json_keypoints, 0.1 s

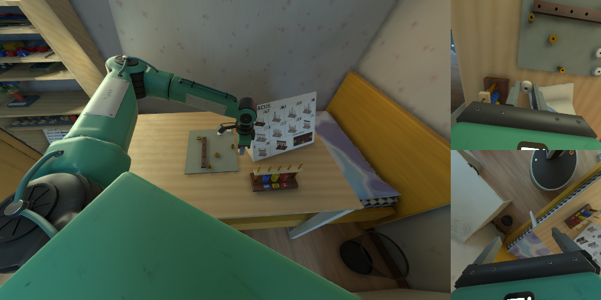R 375 -418 463, 0 0 -100, 0 100 0, 110. L 533 164 136, 0 0 -100, 88 47 0, 26. Base. Head 27 51. Camera 122 34 659, 56 29 -78, 45 -89 0
{"right": {"points": [375.2, -418.2, 583.3, 374.9, -483.0, 463.3, 374.8, -353.0, 463.4]}, "left": {"points": [532.6, 162.9, 255.5, 552.7, 174.2, 135.6, 512.3, 152.8, 135.5]}, "base": [0.0, 0.0, 0.000], "head": [0.470, 0.889]}

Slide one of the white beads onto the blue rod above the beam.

{"right": {"points": [375.2, -418.4, 583.2, 375.1, -483.3, 463.1, 375.0, -353.3, 463.3]}, "left": {"points": [524.8, 126.3, 288.3, 533.3, 131.9, 168.3, 515.6, 122.0, 168.3]}, "base": [-0.1, 0.1, 0.000], "head": [0.467, 0.888]}
